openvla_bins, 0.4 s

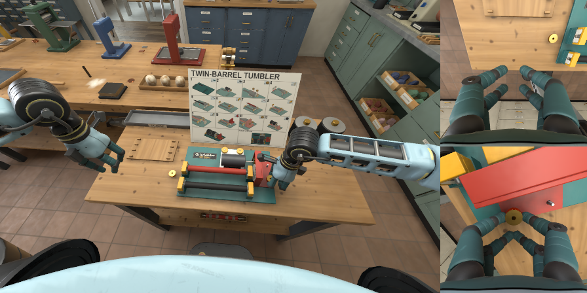R 199 122 572, -2 57 82, 34 -77 54, 21, tips 19 -18 131, 19 19 131, -19 5 130, -19 -6 130. L -318 50 462, 0 58 81, 100 6 -4, 18, tips 18 17 131, 19 -17 131, -19 -17 131, -19 18 131. Base. Camera 581, 0 -58 -81

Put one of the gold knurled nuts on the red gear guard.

128 131 131 128 128 128 15 128 128 128 128 128 128 128 128 128 128 128 128 128 128 128 128 128 128 41 128 128 128 128 128 128 128 128 128 128 128 128 128 128 128
